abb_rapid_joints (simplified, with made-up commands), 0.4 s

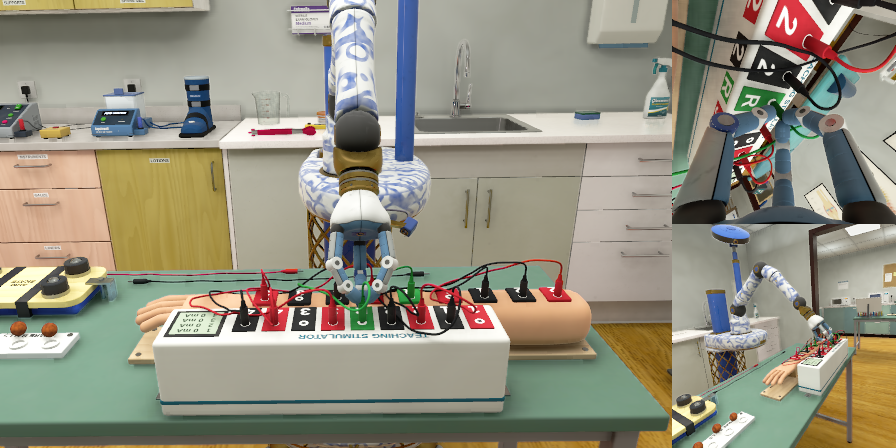R joints 0 42 1 96 -2 2 2, 715 3 960, 64 1 -77, 77 0 64, 8, tips 0 -19 147, 8 2 143, -8 2 143. Torso joints 581. Base. Camera 1356 -24 1297, -94 -1 -34, -1 100 -2
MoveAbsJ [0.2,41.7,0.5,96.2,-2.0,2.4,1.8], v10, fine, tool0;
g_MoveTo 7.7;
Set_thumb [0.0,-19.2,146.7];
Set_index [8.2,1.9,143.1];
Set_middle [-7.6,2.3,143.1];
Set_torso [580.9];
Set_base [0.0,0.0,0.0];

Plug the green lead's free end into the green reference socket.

MoveAbsJ [0.9,45.7,1.7,83.7,-1.9,23.2,1.4], v150, fine, tool0;
g_MoveTo 0.0;
Set_index [-3.2,-0.6,136.5];
Set_middle [3.7,-0.6,136.7];
